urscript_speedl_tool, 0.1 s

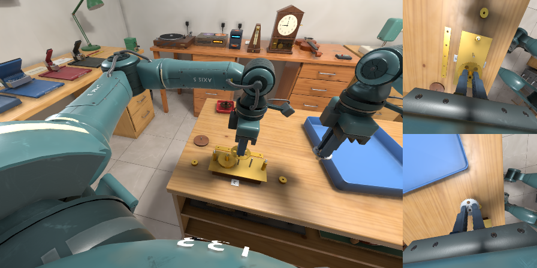R 318 309 288, 0 100 -1, -25 -1 -97, 12. L 114 342 320, 0 100 -1, -24 -1 -97, 12. Base. Head 38 42. Camera 446, 0 67 75, 100 0 0

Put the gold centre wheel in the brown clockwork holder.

speedl(in_tool([0.000, 0.000, 0.000, 0.00, 0.00, 0.00]), a=5) # right
rq_move(239) # right
speedl(in_tool([0.002, 0.004, 0.022, 0.00, 0.00, 0.00]), a=5) # left
rq_move(241) # left
set_base([0.000, 0.000, 0.00])
set_head([0.00, 0.00])
